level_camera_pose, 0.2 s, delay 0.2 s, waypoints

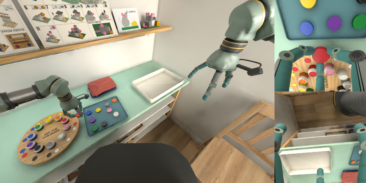R 302 267 318, 0 100 0, -100 0 -1, 142, tips 0 -82 147, 71 41 147, -71 41 147. L -372 519 337, 0 100 0, 85 0 -52, 31, tips 0 24 145, 19 -11 145, -21 -12 145. Base. Camera 1381, 0 69 72, 100 0 0
R575567330500600500400500499142t500500500i500500500m500500500 L407630334500600500585500448031t500500500i500500500m500500500 B500500500

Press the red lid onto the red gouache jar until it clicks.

R576567330 L386630329500600500596500471016t500486494i483509491m517511492 B500501500
